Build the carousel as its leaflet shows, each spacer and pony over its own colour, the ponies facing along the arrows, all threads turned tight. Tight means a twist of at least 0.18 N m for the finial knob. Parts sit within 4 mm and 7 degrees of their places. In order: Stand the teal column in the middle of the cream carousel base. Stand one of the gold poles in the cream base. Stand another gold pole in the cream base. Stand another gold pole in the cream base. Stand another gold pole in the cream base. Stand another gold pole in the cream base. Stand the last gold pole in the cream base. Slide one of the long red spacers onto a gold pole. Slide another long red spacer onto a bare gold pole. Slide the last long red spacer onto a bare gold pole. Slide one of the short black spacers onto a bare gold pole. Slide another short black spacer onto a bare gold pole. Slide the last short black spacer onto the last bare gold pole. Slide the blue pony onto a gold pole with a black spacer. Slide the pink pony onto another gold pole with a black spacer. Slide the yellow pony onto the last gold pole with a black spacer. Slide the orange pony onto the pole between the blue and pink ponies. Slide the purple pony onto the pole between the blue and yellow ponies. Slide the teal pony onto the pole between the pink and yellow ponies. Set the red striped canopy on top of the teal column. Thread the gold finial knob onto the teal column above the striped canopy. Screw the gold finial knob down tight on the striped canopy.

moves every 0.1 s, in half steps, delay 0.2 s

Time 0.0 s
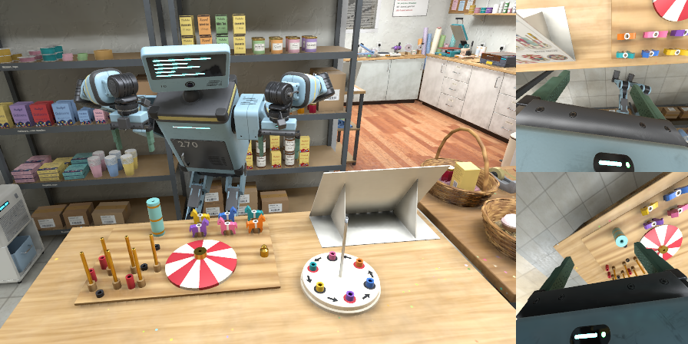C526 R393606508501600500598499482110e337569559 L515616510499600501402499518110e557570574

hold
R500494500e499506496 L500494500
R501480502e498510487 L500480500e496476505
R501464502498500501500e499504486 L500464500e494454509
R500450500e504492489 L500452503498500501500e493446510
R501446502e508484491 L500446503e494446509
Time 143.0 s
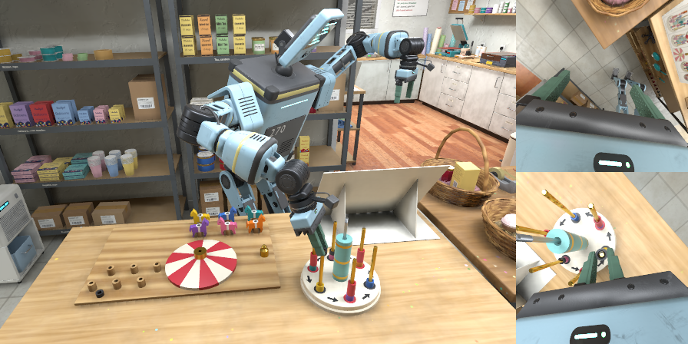C526 R540645419537591483457500410020e457573466 L654593608499600500432499427110e618541676

R499562498
R499562498e514526495
R500560500
R500556500e522514496
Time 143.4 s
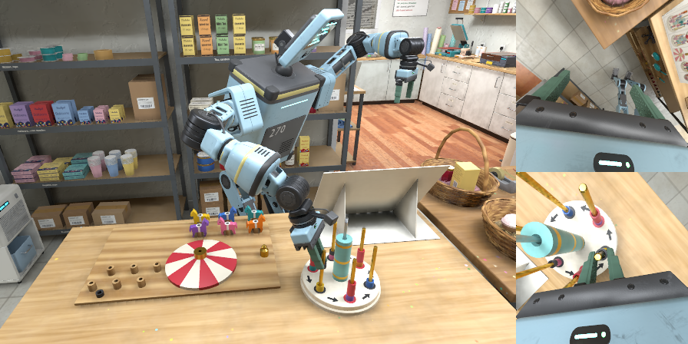C526 R540658419537591483457500410020e461578465 L654593608499600500432499427110e618541676

R500544500
R500530500500500500516
R498518501
R500504500
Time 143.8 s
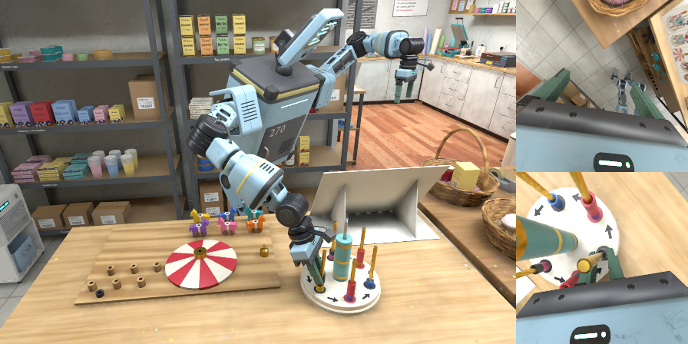C526 R540669419537591482457500410020e464581465 L654593607499600500432499427110e618541676

hold
hold
hold
R500478500
R500452500
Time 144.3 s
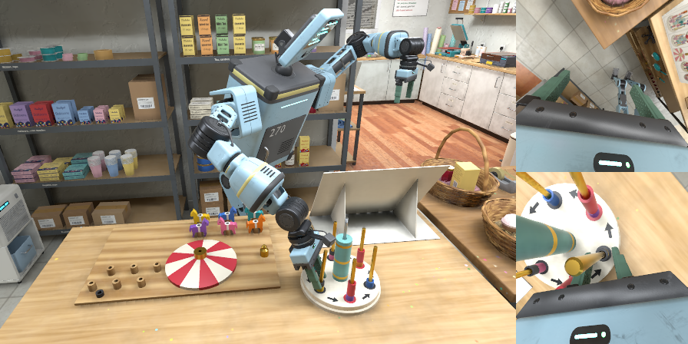C526 R540670419537591483457500410036e465581465 L654593608499600500432499427110e618541676

R500426500
R500410500
R503400500
R500404500500502500500
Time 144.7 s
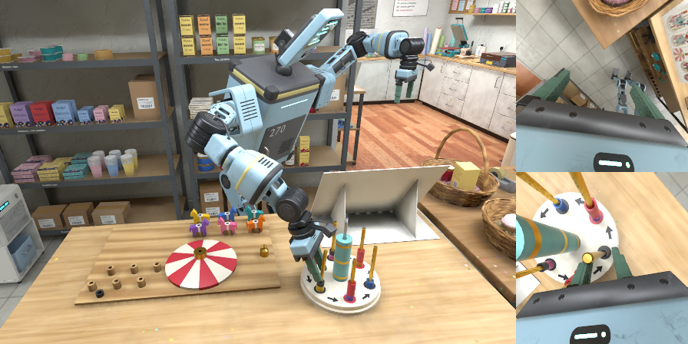C526 R540658419537591482457500410036e460574466 L654593607499600500432499427110e618541676

R487424500500506500500e472480509
R469448498500514500500
R439474495500530500500
R414488494500542500504
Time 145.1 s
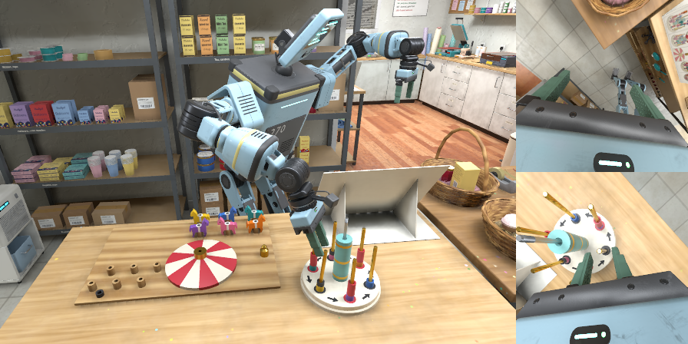C526 R539640419537591481454500411036e453569468 L654593608499600500432499427110e618541676

R398502496500548500500
R395510496500550500500
R393514497500552500500
R393516497500552503500
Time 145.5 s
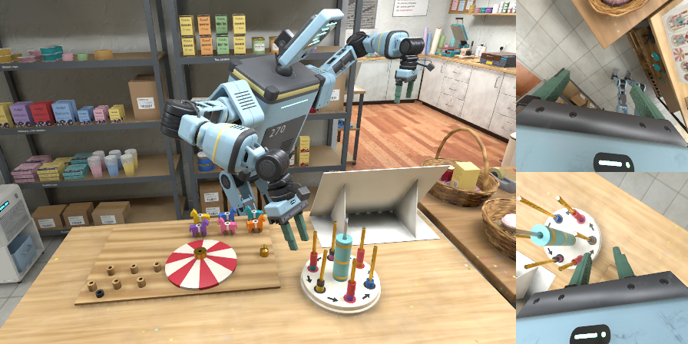C526 R519638418529591470428500430040e436572473 L654593608499600500432499427110e618541676

R395520496500552503500
R394520494500552500500
R393522497500550500500
R392524498501550502500e455572541
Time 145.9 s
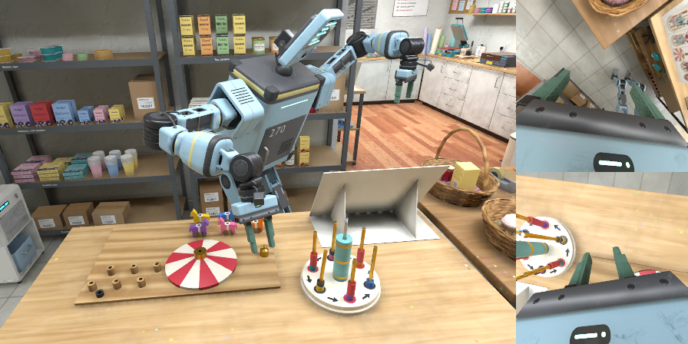C526 R496641417515591462407500463040e421586481 L654593608499600500432499427110e618541676

R392524498500550503500
R392524498500552503500
R393524497500552500500
R392526498500550500500
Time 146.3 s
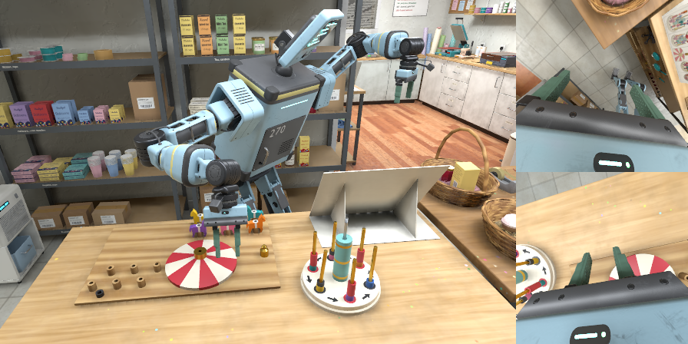C526 R472647417500591459400500501040e413601491 L654593608499600500432499427110e618541676

R391526501500550503500
R394526502500550503500
R394528502501550502500
R394528502500550500500
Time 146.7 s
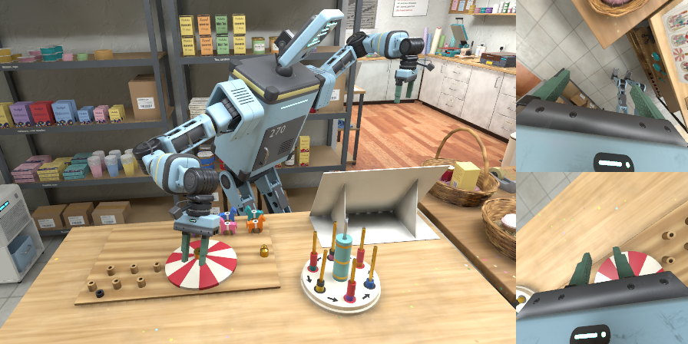C526 R449652417485591462408501538040e408610498 L654593608499600500432499427110e618541676

R396528500498550501500
R397528502500550503500
R398528504501550502500
R398530504500548500500
